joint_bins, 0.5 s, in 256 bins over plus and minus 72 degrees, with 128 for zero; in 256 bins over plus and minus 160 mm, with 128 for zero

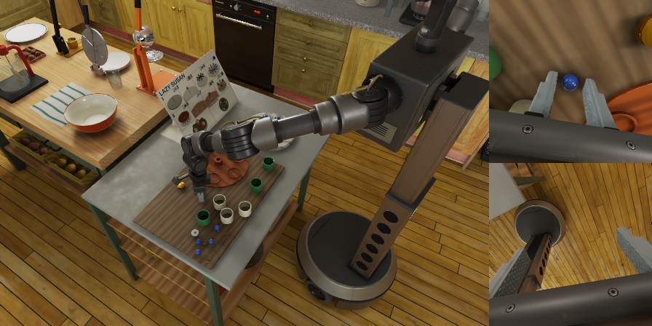R joints 3 136 19 129 -69 47 145, 324 -417 500, 0 0 -100, 0 -100 0, 110. L joints 76 57 -114 62 -54 9 -27, 485 593 30, 0 0 -100, 80 -60 0, 33. Torso joints 870. Base. Camera -201 1068 1138, 46 -49 -75, -73 -68 0

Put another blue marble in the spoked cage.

128 128 128 128 128 128 128 255 128 128 128 127 128 128 128 38 128 128 128 128
